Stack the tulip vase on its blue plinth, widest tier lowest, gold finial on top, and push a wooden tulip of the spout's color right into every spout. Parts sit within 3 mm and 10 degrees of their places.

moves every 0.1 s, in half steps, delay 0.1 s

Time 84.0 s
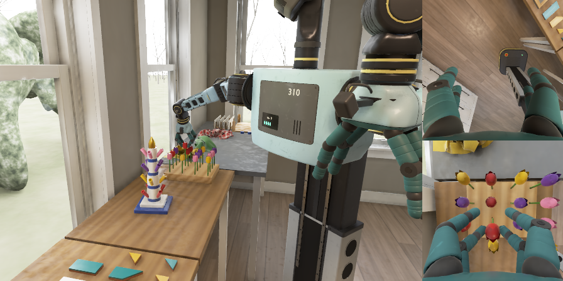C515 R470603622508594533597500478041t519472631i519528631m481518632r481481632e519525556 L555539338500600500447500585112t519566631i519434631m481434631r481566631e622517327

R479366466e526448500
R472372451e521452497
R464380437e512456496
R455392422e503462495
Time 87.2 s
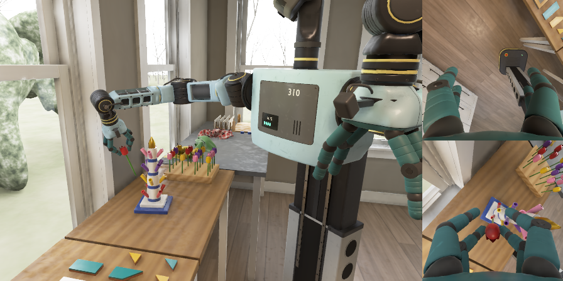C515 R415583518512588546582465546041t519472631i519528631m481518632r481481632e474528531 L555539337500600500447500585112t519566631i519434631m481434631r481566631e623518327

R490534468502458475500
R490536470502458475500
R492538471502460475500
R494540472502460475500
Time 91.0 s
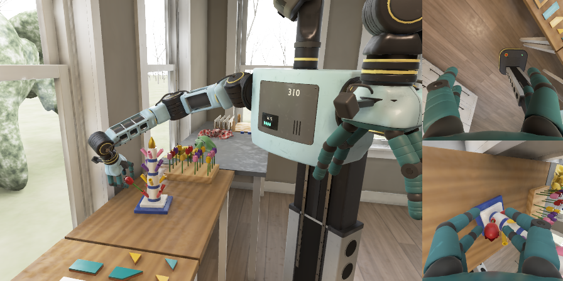C515 R417613513515582556523442578041t519472631i519528631m481527632r481472632e470540520 L555539337500600500447500585112t519566631i519434631m481434631r481566631e623518327

Rm500499499r500502499
hold
Rm500498500
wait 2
R496486495
R489474488
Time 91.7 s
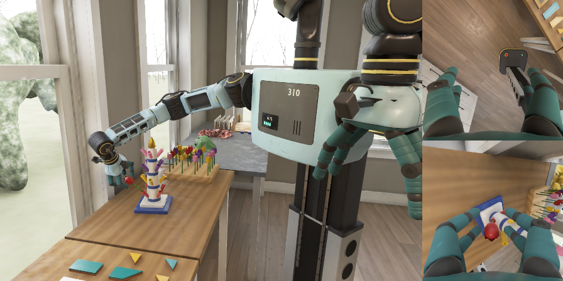C515 R417613513515582556523442578041t519472631i519528631m481529631r481471631e470540520 L555539337500600500447500585112t519566631i519434631m481434631r481566631e623518327

R480460480
R476452475500502500500
R477448483500506504500
R484450495499510509500
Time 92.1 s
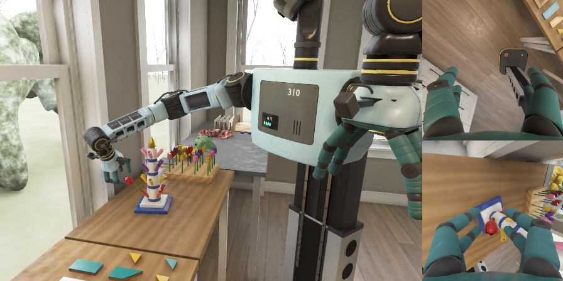C515 R414607510515582555523443578041t519472631i519528631m481528631r481471631e468539518 L555539337500600500447500585112t519566631i519434631m481434631r481566631e623518327

R492452509497520517500
R497454517495528523500
R498454522495534527500
R498454525495538527500
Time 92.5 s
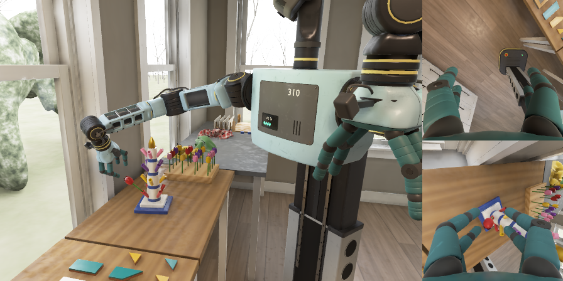C515 R412599510513584553536446576041t519472631i519528631m481528631r481471631e468536520 L555539337500600500447500585112t519566631i519434631m481434631r481566631e623518327

R499456528495540527500
R500458531492540528500
R502462534492540528500
R504464538490540527500
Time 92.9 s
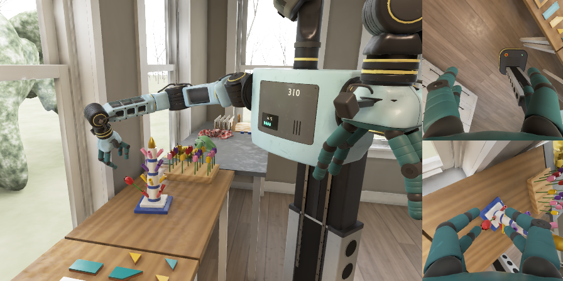C515 R411592514510588547561457567041t519472631i519528631m481528631r481471631e471532526 L555539337500600500447500585112t519566631i519434631m481434631r481566631e623518327

R507466542491540525500
R507468542491540522500
R508472540492538521500
R509474539492536521500
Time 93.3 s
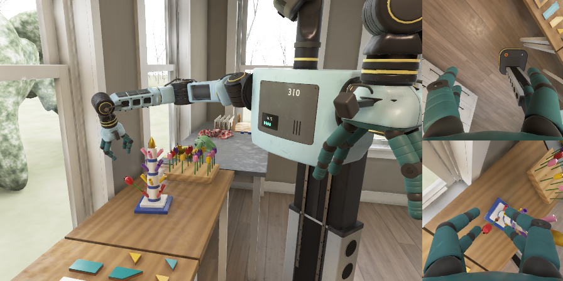C515 R411586521506592540581472552041t519472631i519528631m481528631r481471631e476528533 L555539337500600500447500585112t519566631i519434631m481434631r481566631e623518327

R511478535492532516500
R509480534494526513500
R508484529495518508500
R507486523497510505500
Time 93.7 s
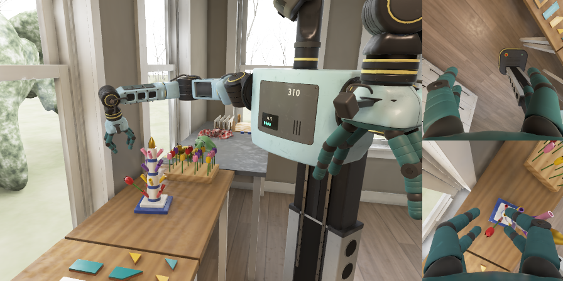C515 R412582527504594534592483536041t519472631i519528631m481528631r481471631e481525538 L555539337500600500447500585112t519566631i519434631m481434631r481566631e623518327

R506490516
hold
hold
hold
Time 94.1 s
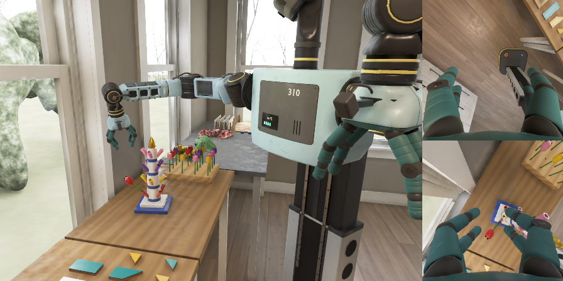C515 R413580530503595532594486532041t519472631i519528631m481528631r481471631e482523540 L555539337500600500447500585112t519566631i519434631m481434631r481566631e623518327

hold
B498497498
B492489490
B484478480
B475467469
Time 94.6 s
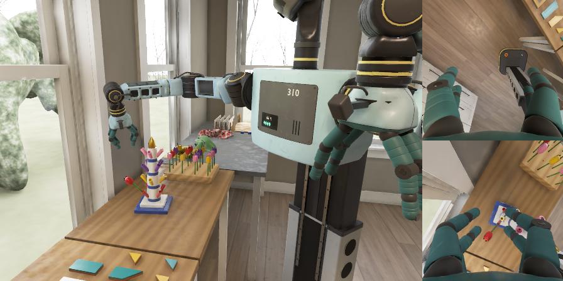C515 R415580535504594533594485530041t519472631i519528631m481528631r481471631e484523543 L553540339500600501448500586112t519566631i519434631m481434631r481566631e622518329

B468458461
B463452456
B462450454
B462451454
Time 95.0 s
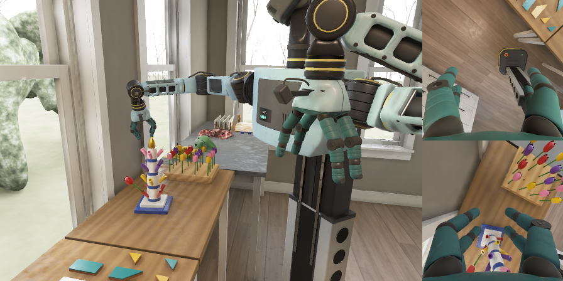C515 R428580576508594532597485520041t519472631i519528631m481528631r481471631e496523572 L544539366500600500458500591112t519566631i519434631m481434631r481566631e611518344

B465455458
B471462464
B479471473
B487482483
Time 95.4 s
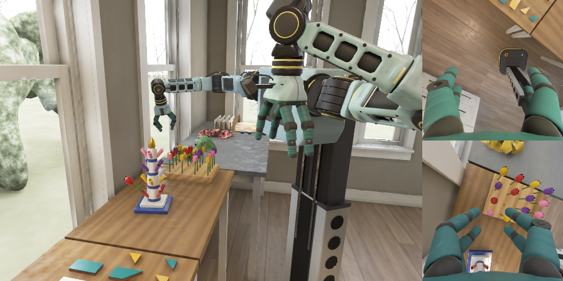C515 R447581614511595530599486509041t519472631i519528631m481528631r481471631e514523603 L537538393500600500469501595112t519566631i519434631m481434631r481566631e601518364

hold
hold
hold
hold
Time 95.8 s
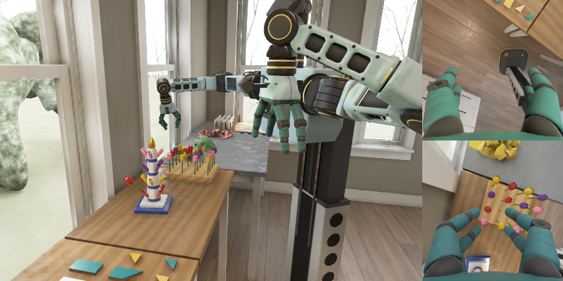C515 R450580619512594531599486507041t519472631i519528631m481528631r481471631e519523610 L536539396500600500470500596112t519566631i519434631m481434631r481566631e600518369

hold
hold
hold
hold
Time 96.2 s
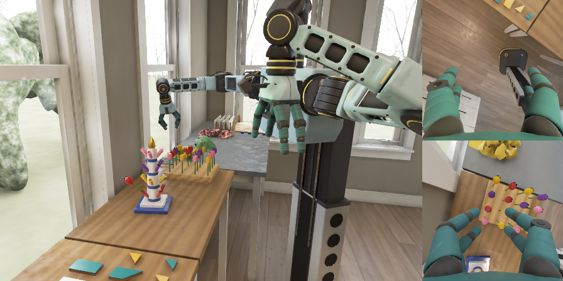C515 R450580619512595530599486507041t519472631i519528631m481528631r481471631e519523610 L536539396500600500471500596112t519566631i519434631m481434631r481566631e599518368

hold
hold
hold
hold
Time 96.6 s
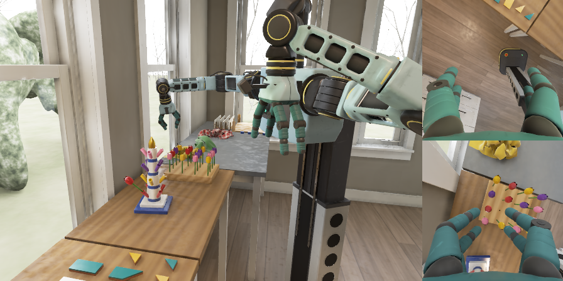C515 R450580619512594531599485507041t519472631i519528631m481528631r481471631e519523610 L536539396500600500470500596112t519566631i519434631m481434631r481566631e599518368

R507508511499502502500
R511522521500506504500
R515548533497516508500
R519572538496526514500
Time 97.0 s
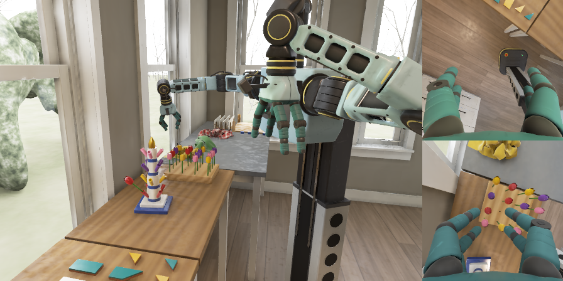C515 R450583621511595530599487505041t519472631i519528631m481528631r481471631e520523611 L536539396500600500470500596112t519566631i519434631m481434631r481566631e599518368

R516596531495534518500
R510608518494538520500
R504610505494532517500
R501604498497522512500
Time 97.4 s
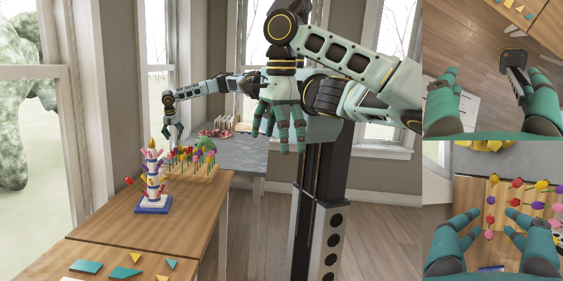C515 R452599626508596525599496485041t519472631i519528631m481528631r481471631e521523611 L536539396500600500470500596112t519566631i519434631m481434631r481566631e599518368

R502592497497512508500
R502578497
R504558498
R503538499
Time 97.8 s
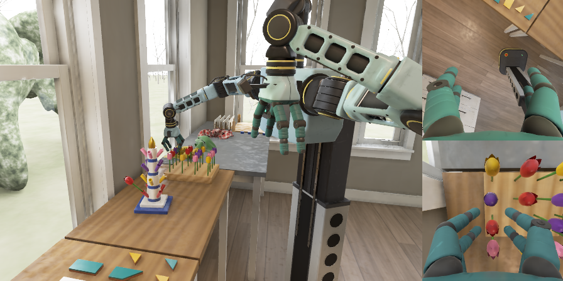C515 R452615626506597523597499478041t519472631i519528631m481528631r481471631e518528609 L536539396500600500470500596112t519566631i519434631m481434631r481566631e599518368

R501520498
hold
hold
hold
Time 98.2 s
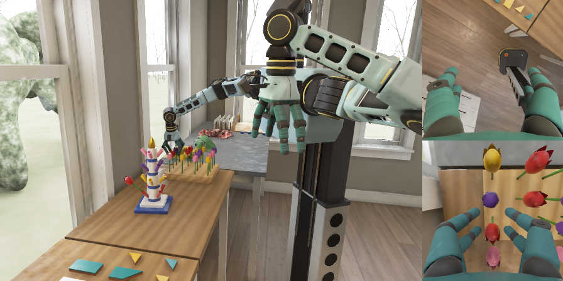C515 R452619626505597523598500478041t519472631i519528631m481528631r481471631e517530608 L536539396500600500470500596112t519566631i519434631m481434631r481566631e599518368

hold
Rm500488500r500512500
R503498499
hold
hold
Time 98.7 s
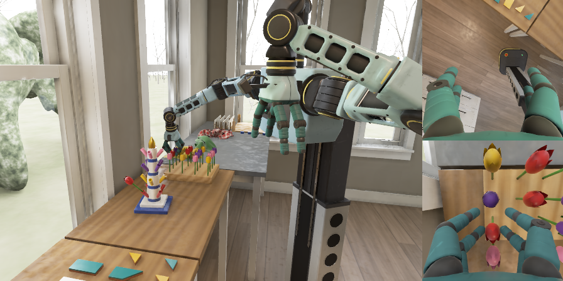C515 R452619626505597523598500478041t519472631i519528631m481520631r481480631e517530609 L536539396500600500470500596112t519566631i519434631m481434631r481566631e599518368

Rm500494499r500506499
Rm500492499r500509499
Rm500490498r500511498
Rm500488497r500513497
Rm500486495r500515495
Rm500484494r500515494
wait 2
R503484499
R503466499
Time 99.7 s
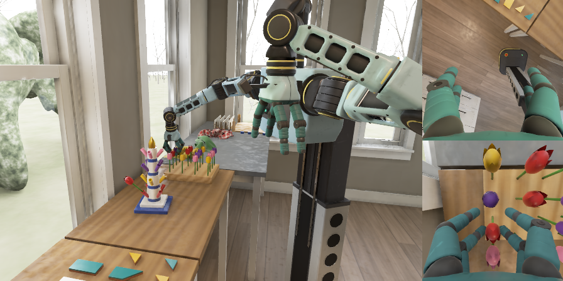C515 R452619626505597523598500478041t519472631i519528631m481519632r481482632e517530609 L536539396500600500470500596112t519566631i519434631m481434631r481566631e599518368

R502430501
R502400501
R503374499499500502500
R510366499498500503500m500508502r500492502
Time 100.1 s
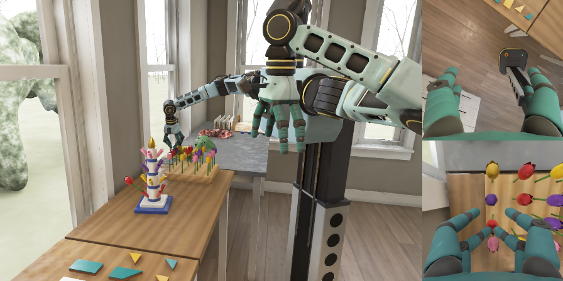C515 R452607626505597523598500478041t519472631i519528631m481507628r481493628e520526610 L536539396500600500470500596112t519566631i519434631m481434631r481566631e599518368

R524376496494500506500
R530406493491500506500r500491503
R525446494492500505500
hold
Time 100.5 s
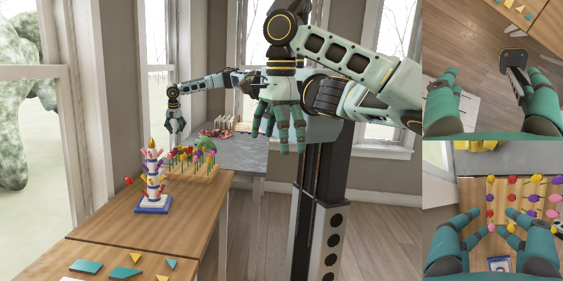C515 R455587625501598521598504478041t519472631i519528631m481516630r481484631e528518614 L536539396500600500470500596112t519566631i519434631m481434631r481566631e599518368

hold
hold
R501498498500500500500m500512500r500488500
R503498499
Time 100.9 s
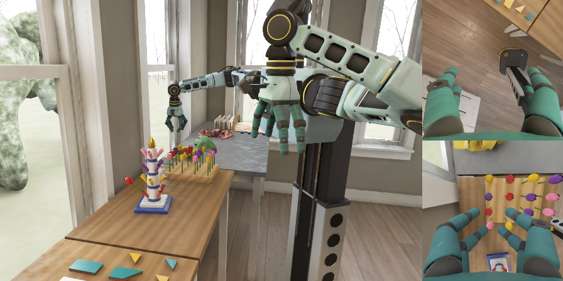C515 R456586625501598519598503478041t519472631i519528631m481517631r481483631e530516614 L536539396500600500470500596112t519566631i519434631m481434631r481566631e599518368

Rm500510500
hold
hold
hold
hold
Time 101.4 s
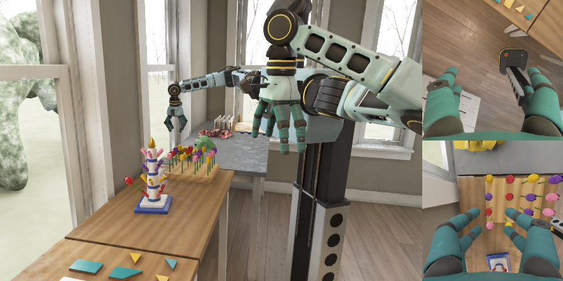C515 R456586625501598519598504478041t519472631i519528631m481528631r481472631e530516614 L536539396500600500470500596112t519566631i519434631m481434631r481566631e599518368

hold
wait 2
R500512500
R494532501501500498500
R483564504505500496500
